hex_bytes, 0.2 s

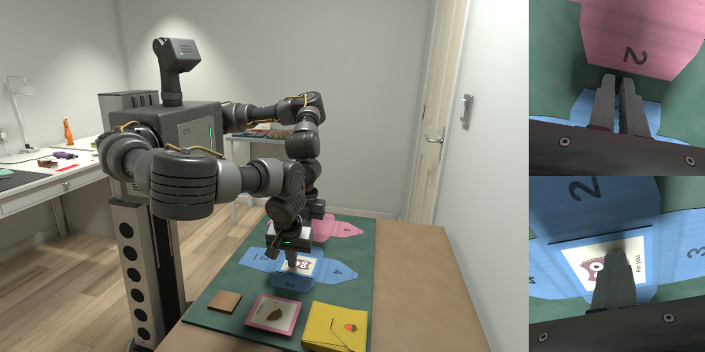R 67 486 728, 11 94 32, -95 1 30, 0. L 117 490 872, -1 100 0, 94 1 -33, 7. Base. Camera 521, 0 32 95, 100 1 0

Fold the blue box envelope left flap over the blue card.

8188018268017F8836FFF80180181B800800800FF1800800800
